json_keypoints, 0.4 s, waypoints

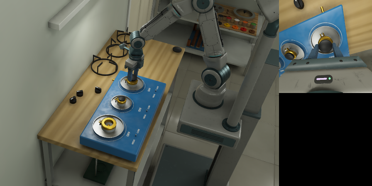R 466 55 129, 0 0 -100, -27 -96 0, 46. Base. Camera 142 1412 1246, 15 -74 -66, -95 -29 11
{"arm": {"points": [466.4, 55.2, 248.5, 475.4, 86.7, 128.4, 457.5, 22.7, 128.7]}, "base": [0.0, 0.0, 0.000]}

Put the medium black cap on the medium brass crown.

{"arm": {"points": [466.6, 54.3, 241.5, 473.7, 81.9, 121.6, 458.7, 27.5, 121.5]}, "base": [-0.1, 0.0, -0.001]}
